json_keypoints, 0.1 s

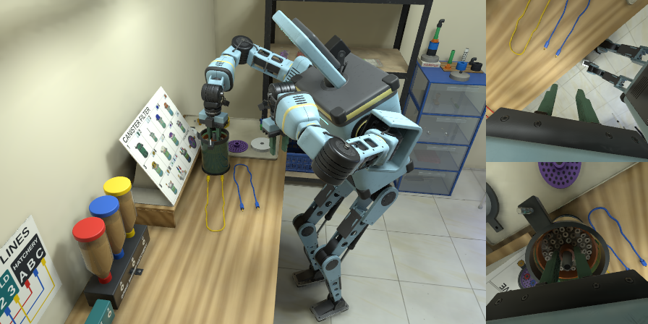R 491 -245 149, 0 0 -100, -74 67 0, 27. L 359 102 277, 0 0 -100, -99 -14 0, 36. Base. Camera 837 1069 977, -28 -77 -57, -94 34 0
{"right": {"points": [491.5, -245.6, 268.7, 508.8, -261.0, 148.7, 474.2, -229.8, 148.7]}, "left": {"points": [359.4, 102.6, 397.5, 331.5, 98.0, 277.5, 386.8, 106.0, 277.4]}, "base": [0.0, 0.0, 0.000]}

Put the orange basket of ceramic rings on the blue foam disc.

{"right": {"points": [491.2, -245.8, 234.7, 504.2, -256.9, 114.7, 478.7, -234.0, 114.7]}, "left": {"points": [359.5, 102.3, 397.5, 331.6, 97.8, 277.6, 386.8, 105.7, 277.4]}, "base": [0.1, 0.1, 0.000]}
